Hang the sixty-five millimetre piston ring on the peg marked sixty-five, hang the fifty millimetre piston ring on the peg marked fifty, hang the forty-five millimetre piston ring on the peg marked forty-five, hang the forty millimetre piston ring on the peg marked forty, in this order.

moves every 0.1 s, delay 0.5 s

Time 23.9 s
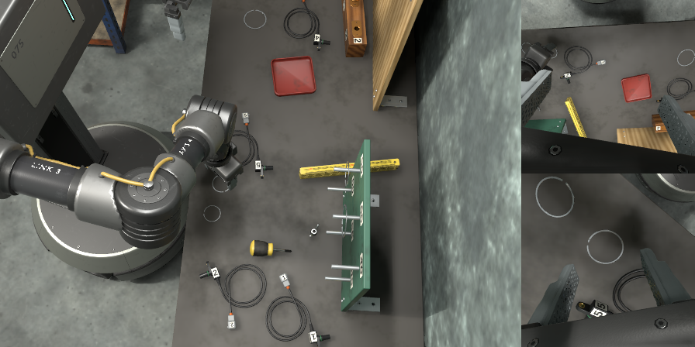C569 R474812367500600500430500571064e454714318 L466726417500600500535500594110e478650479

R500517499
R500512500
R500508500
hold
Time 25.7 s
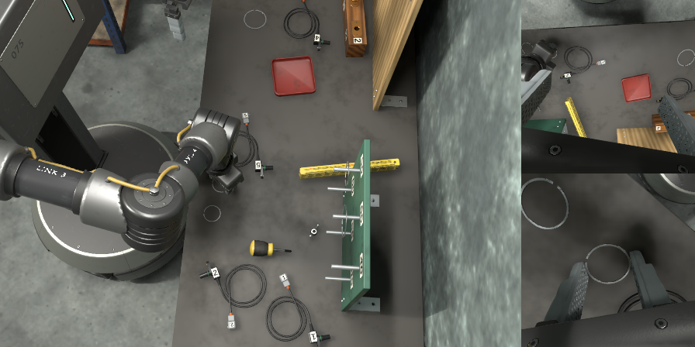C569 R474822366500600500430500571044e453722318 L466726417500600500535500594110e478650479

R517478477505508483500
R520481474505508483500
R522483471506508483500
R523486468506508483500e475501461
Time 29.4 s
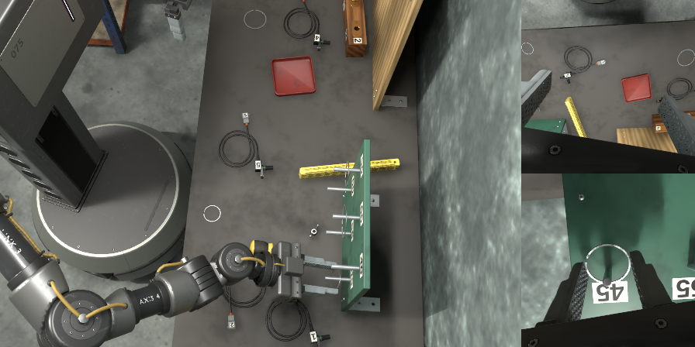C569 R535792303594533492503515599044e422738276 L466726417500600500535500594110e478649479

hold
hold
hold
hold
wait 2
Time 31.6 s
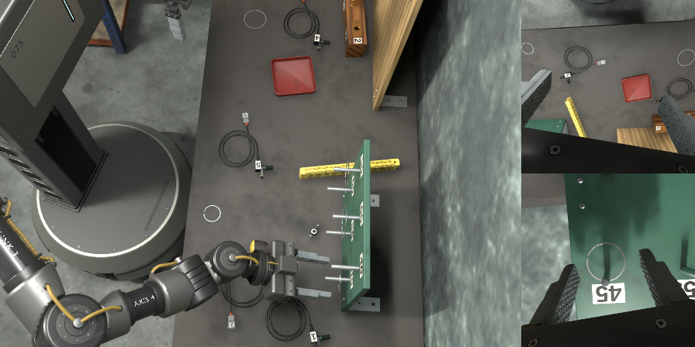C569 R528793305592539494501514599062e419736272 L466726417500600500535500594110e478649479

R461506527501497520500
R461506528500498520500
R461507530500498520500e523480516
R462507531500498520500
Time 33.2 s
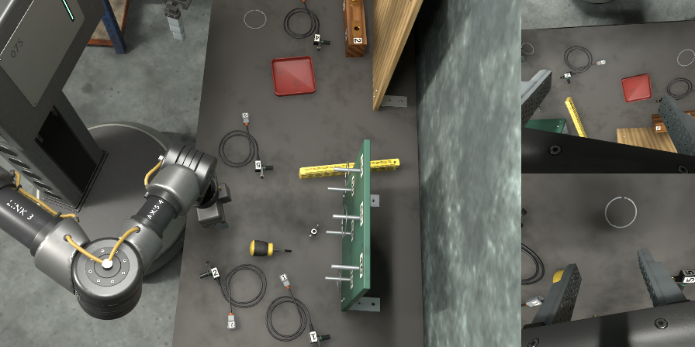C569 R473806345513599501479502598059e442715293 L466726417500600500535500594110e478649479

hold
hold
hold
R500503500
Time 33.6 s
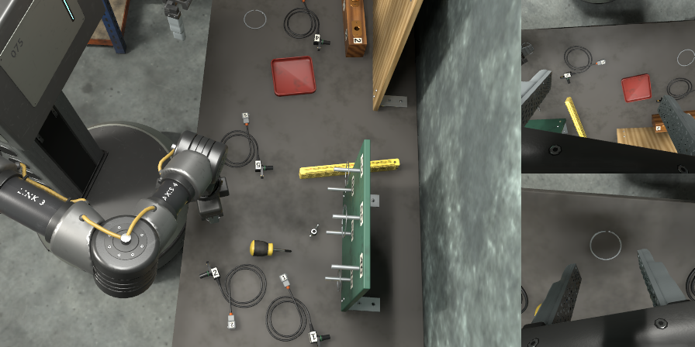C569 R469811349501600500478501598059e445716299 L466726417500600500535500594110e478649479

R500507499
R500513498
R500517497
R500518498
R500516499
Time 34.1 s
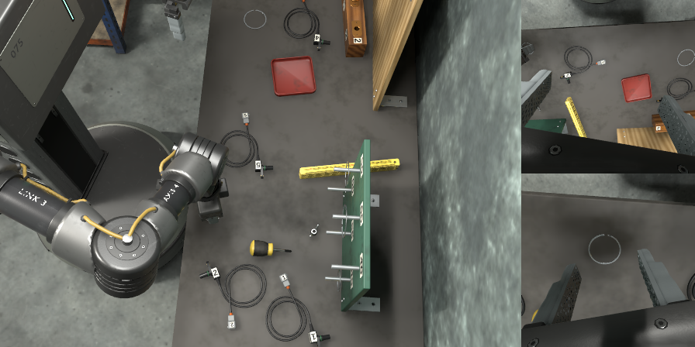C569 R469812349500600500478500598059e446718299 L466725417500600500535500594110e478649479

R500511500
R500507500
R500504500
hold
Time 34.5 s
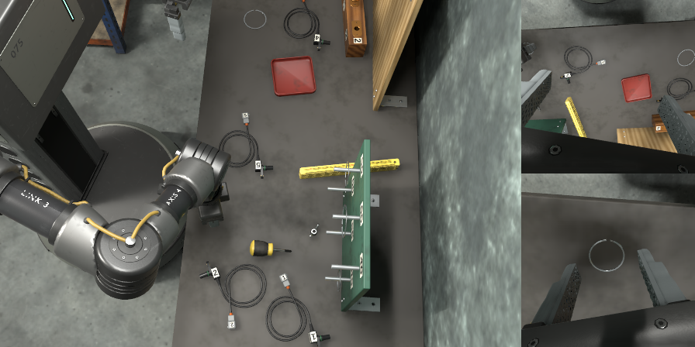C569 R469819348500600500478500598059e445722299 L466725417500600500535500594110e478649479

hold
R500501500500500500475
hold
hold
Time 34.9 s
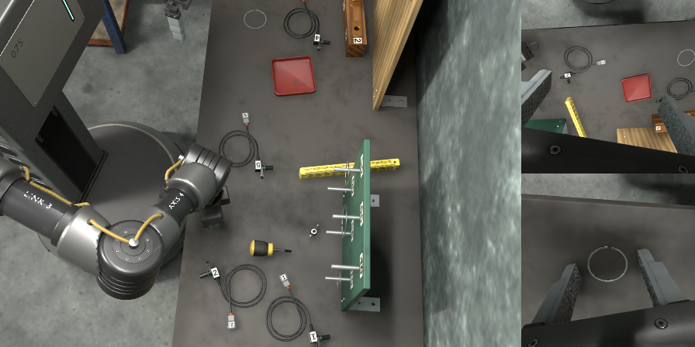C569 R469822348500600500478500598059e445725299 L466725417500600500535500594110e478649479

hold
hold
hold
hold
hold
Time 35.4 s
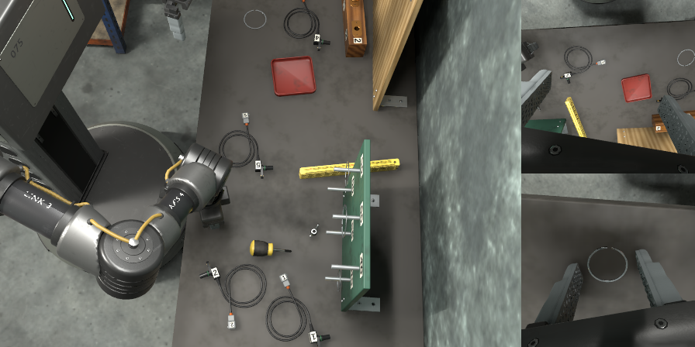C569 R469822348500600500478500598041e445725299 L466725417500600500535500594110e478649479

R500496499500500500508
R501489499500500499500
R505480497501500495500e497483491
R509473494501501491500
R513469490502502486500
R517468488502503483500
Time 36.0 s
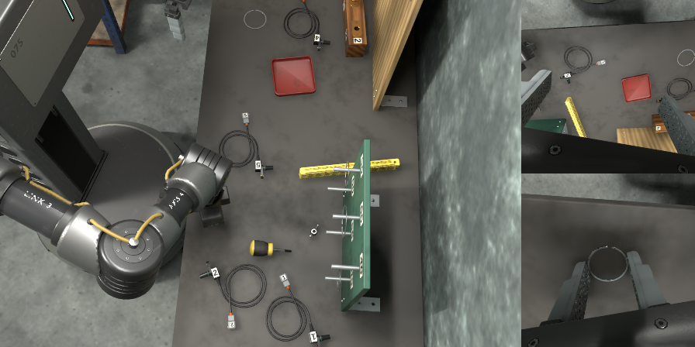C569 R469822348500600500478500598039e445725299 L466725417500600500535500594110e478649479

R521468485503503481500
R524468482502503480500
R526468480502503480500
R528467478502503480500e478490473
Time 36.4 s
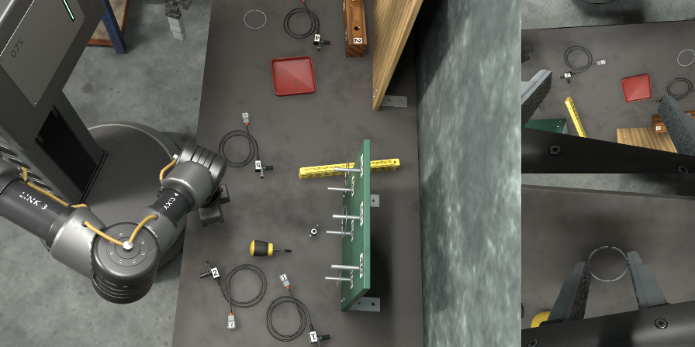C569 R471814346509600501479501598039e443717294 L466725417500600500535500594110e478649479

R530467476502503479500e475492473
R531467474502504479500
R532468473502504480500
R532468473501504480500
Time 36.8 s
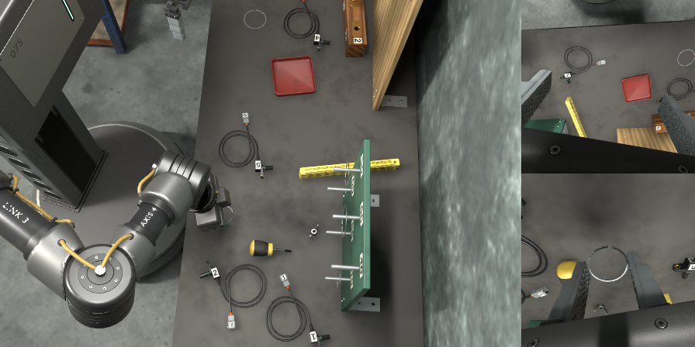C569 R480801339535594503484503599040e435712283 L466726417500600500535500594110e478649479

R532470473501504479500
R532470473501504479500e474513480
R531471473501504479500e475515483
R530472475501504479500e478518485
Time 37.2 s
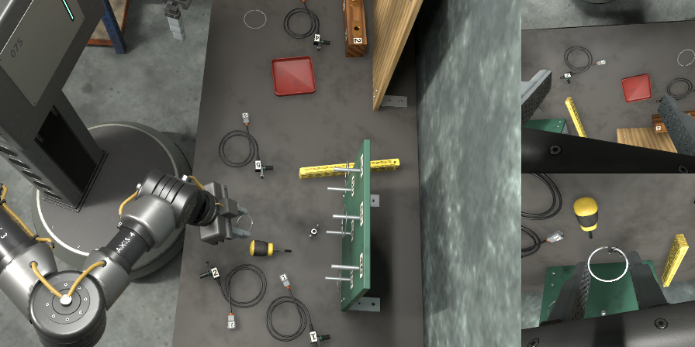C569 R492787330560580503490504599040e425710273 L466726417500600500535500594110e478649479

R528474476501504479500e481520489
R526476478500504480500
R523478481500503482500
R520481484500503485500
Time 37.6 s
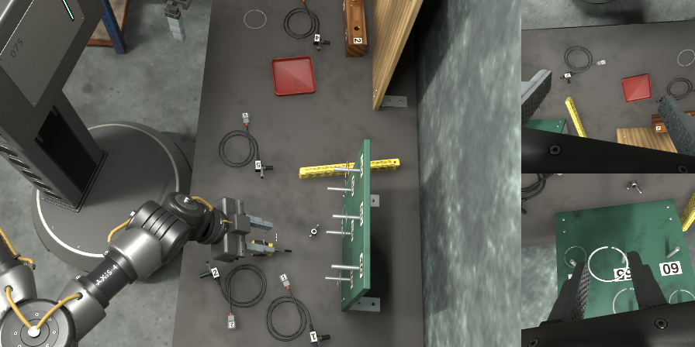C569 R505775319579561499497505600040e415715266 L466726417500600500535500594110e478649479

R515486488500502490500
R511490493500501494500
hold
R502498500
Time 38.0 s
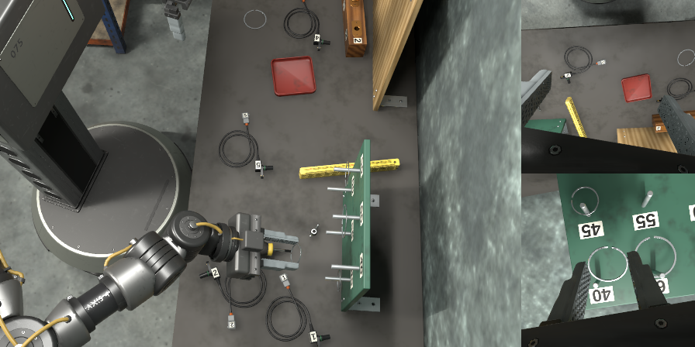C569 R515766310591540495503505600039e410720263 L466725417500600500535500594110e478649479

hold
hold
R505500500
R511500499
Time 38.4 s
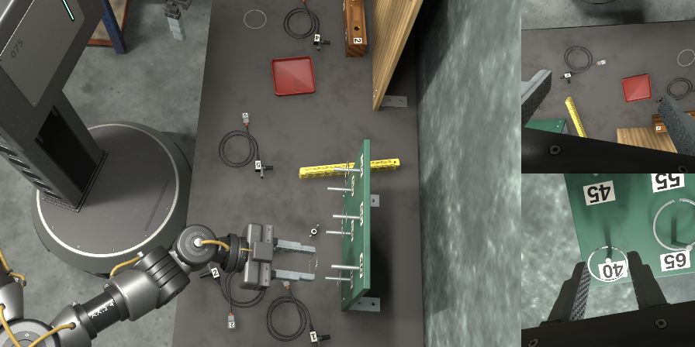C569 R521760304596526492507504600039e409724263 L466725417500600500535500594110e478649479

R519500499
R525500499e518498511
R527503499e518499512
R523505498e516500511
R513508499
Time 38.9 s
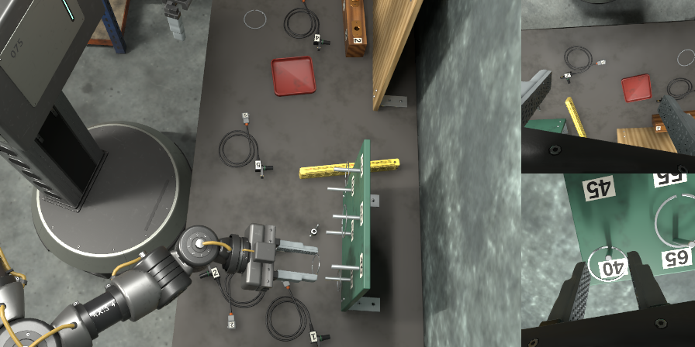C569 R523759304596525492507504600039e411725264 L466725417500600500535500594110e478649479

R505508499499500500500
R501506500
hold
hold
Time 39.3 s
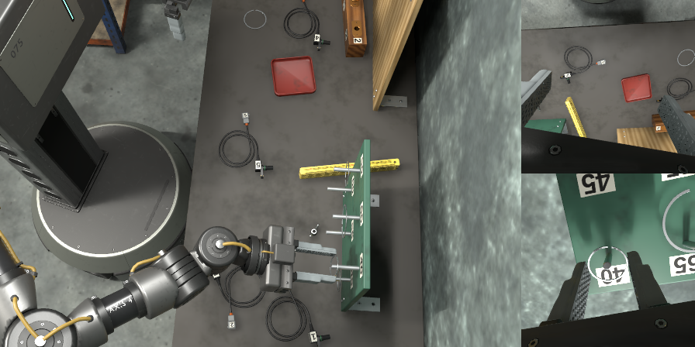C569 R533760303596525492507504600039e417724268 L466725417500600500535500594110e478649479

hold
R500500500500500500518
hold
hold
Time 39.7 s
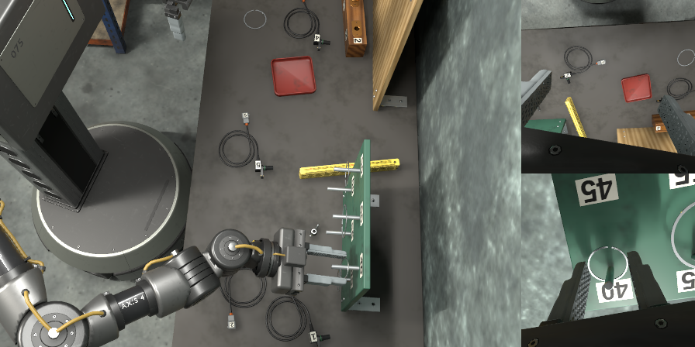C569 R535763303596525492507505600039e419726270 L466725417500600500535500594110e478649479

hold
R497500501
R493500501
R484500501
R474500502
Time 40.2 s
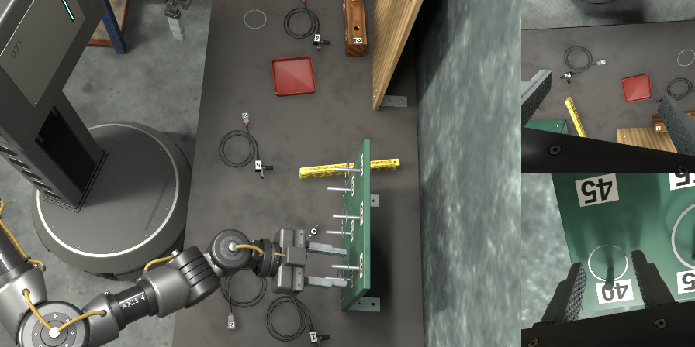C569 R535763303596525492507505600058e419726270 L466725417500600500535500594110e478649479

R464497502
R456494503e471496482
R455490503e470492482
R460489502
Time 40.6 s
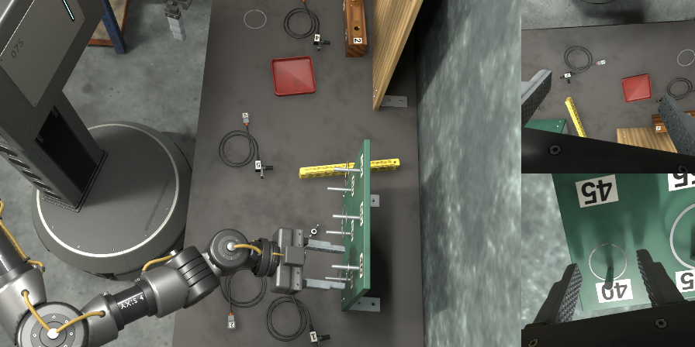C569 R534763303596525492507505600057e417726268 L466726417500600500535500594110e478649479

R469491502
R480493501
R490496501
R496499501
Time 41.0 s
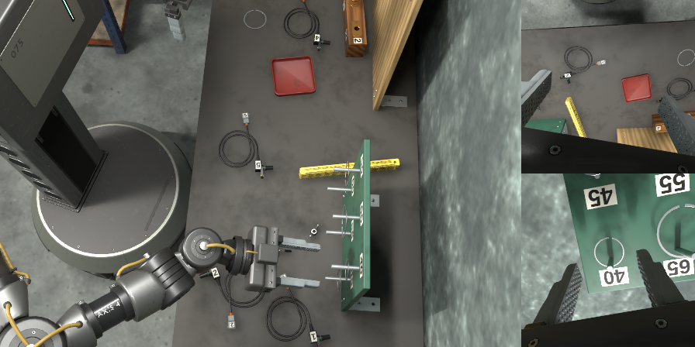C569 R518761304596526492507505600057e406725262 L466725417500600500535500594110e478649479

hold
R500500500
hold
hold
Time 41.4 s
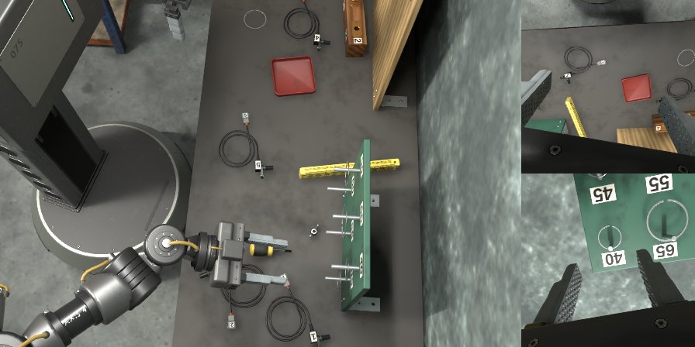C569 R507758305596525492507505600057e399724258 L466725417500600500535500594110e478649479

hold
hold
hold
hold
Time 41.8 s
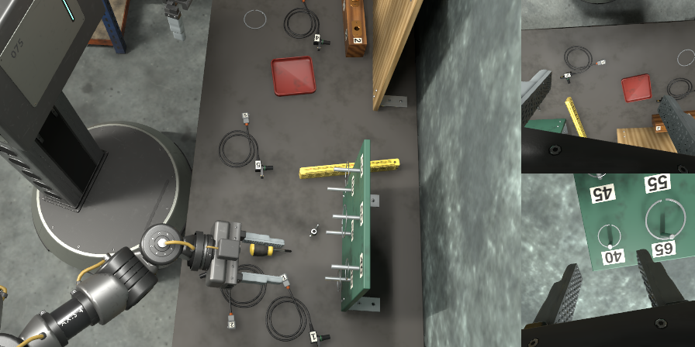C569 R507758305596525492507505600057e399724258 L466726417500600500535500594110e478649479

hold
hold
hold
hold
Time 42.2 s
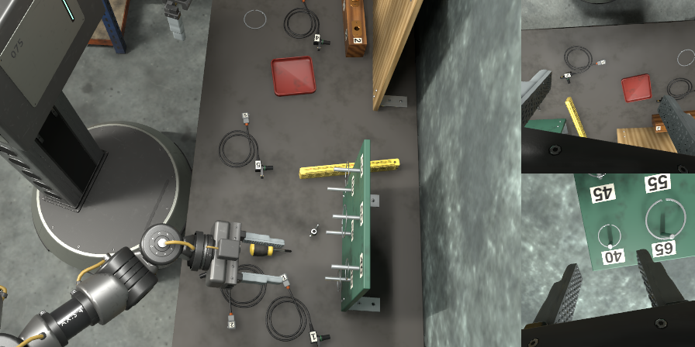C569 R507758305596525492507505600057e399724258 L466726417500600500535500594110e478649479

hold
hold
hold
hold
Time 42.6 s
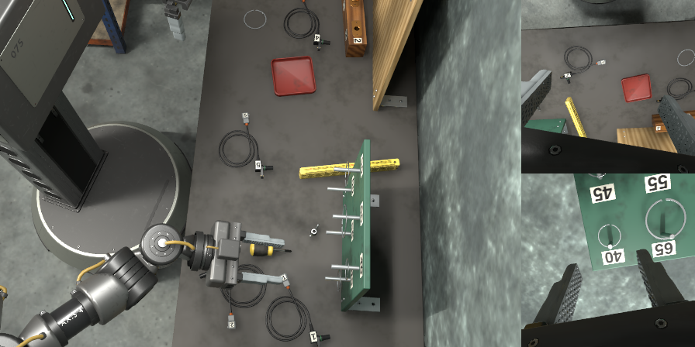C569 R507758305596525492507505600057e399724258 L466726417500600500535500594110e478649479

done
